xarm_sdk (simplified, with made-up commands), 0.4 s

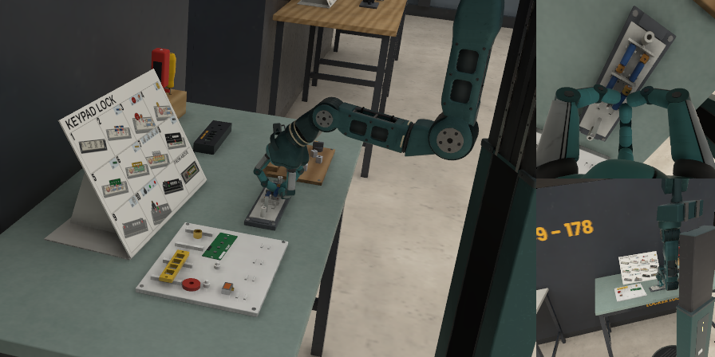R 364 -207 36, 4 -19 -98, -91 39 -11, 9, tips 0 -17 137, 10 6 134, -10 6 134. Base. Camera 741 1282 744, -21 -89 -40, -98 19 9
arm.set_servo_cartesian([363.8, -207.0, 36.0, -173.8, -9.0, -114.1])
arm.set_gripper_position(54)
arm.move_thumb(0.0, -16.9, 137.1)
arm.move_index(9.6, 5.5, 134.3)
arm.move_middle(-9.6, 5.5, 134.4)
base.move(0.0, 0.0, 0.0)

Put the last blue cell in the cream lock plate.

arm.set_servo_cartesian([362.6, -204.4, 29.1, -173.8, -9.0, -113.6])
arm.set_gripper_position(0)
arm.move_thumb(0.0, -10.7, 133.5)
arm.move_index(6.2, 3.9, 131.8)
arm.move_middle(-6.1, 3.8, 131.9)
